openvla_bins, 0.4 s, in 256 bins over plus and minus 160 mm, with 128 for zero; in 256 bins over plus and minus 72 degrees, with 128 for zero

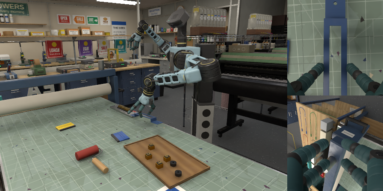R -111 -418 1794, -50 74 45, 65 66 -38, 18, tips 19 -17 131, 19 17 131, -19 17 131, -19 -17 131. L -2 102 1210, -19 83 53, 82 -17 55, 112, tips 19 92 115, 19 -92 115, -19 -25 131, -19 26 131. Base. Camera 514, -3 -97 -26

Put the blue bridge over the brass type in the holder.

128 128 128 128 128 128 41 128 128 128 128 128 128 128 128 128 128 128 128 96 111 194 128 127 127 255 128 128 128 128 128 128 128 128 128 128 128 128 128 128 128
